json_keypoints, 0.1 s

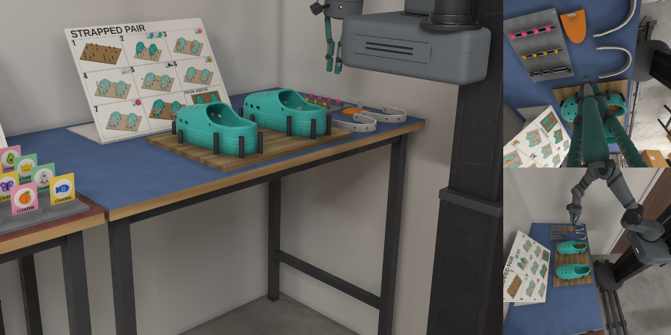R 554 -288 149, 10 1 -99, -84 -53 -9, 16. Base. Camera -588 1031 449, 71 -63 -32, -66 -75 0
{"arm": {"points": [541.8, -289.2, 268.2, 569.3, -278.4, 150.5, 539.1, -297.7, 147.2]}, "base": [0.0, 0.0, 0.000]}

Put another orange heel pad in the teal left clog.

{"arm": {"points": [548.0, -348.7, 266.1, 583.1, -343.3, 150.1, 548.5, -351.6, 144.8]}, "base": [0.0, -0.1, 0.000]}
